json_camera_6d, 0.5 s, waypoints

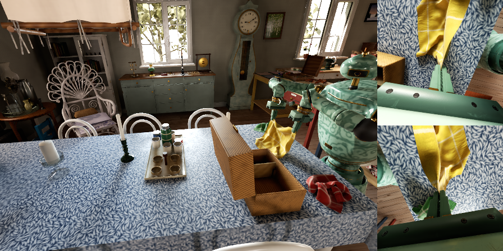R 595 -50 1253, -6 93 36, -99 -1 -12, 2. L 614 29 1028, -8 86 51, 99 2 12, 2. Base. Camera 683, -3 -90 -44
{"right": {"position": [0.595, -0.050, 1.253], "rotation": [0.104, 0.362, -0.926, -0.993, -0.014, -0.117], "gripper": 0.002}, "left": {"position": [0.614, 0.029, 1.028], "rotation": [-0.094, -0.514, 0.853, 0.993, 0.018, 0.120], "gripper": 0.002}, "base": [0.000, 0.000, 0.000]}

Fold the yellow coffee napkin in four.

{"right": {"position": [0.546, -0.098, 1.224], "rotation": [0.104, 0.407, -0.907, -0.987, -0.068, -0.143], "gripper": 0.005}, "left": {"position": [0.566, -0.020, 0.999], "rotation": [-0.094, -0.471, 0.877, 0.986, 0.079, 0.148], "gripper": 0.000}, "base": [0.000, 0.000, 0.000]}
